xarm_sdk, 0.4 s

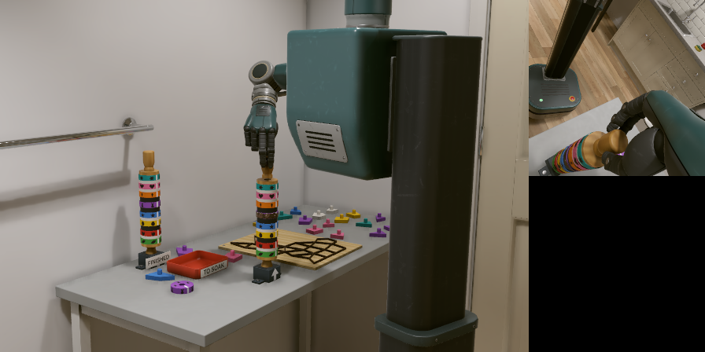R 556 -181 299, 0 0 -100, -75 66 0, 22, tips 15 27 124, 24 64 126, 6 65 125, -10 43 56, -22 42 51. Base. Camera -722 771 557, 79 -58 -18, -59 -81 0
arm.set_servo_cartesian([556.1, -181.1, 298.6, 180.0, 0.2, -131.6])
arm.set_gripper_position(196)
arm.move_thumb(14.8, 27.5, 124.2)
arm.move_index(23.8, 64.4, 125.5)
arm.move_middle(6.3, 64.9, 124.6)
arm.move_ring(-10.2, 43.1, 55.7)
arm.move_little(-22.0, 42.2, 50.9)
base.move(0.0, 0.0, 0.0)

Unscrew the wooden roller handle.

arm.set_servo_cartesian([556.2, -180.8, 298.9, 179.7, -0.2, -76.2])
arm.set_gripper_position(62)
arm.move_thumb(16.4, 44.0, 119.7)
arm.move_index(23.1, 56.7, 122.7)
arm.move_middle(5.5, 58.9, 122.3)
arm.move_ring(-10.3, 43.3, 55.5)
arm.move_little(-21.7, 42.2, 51.0)
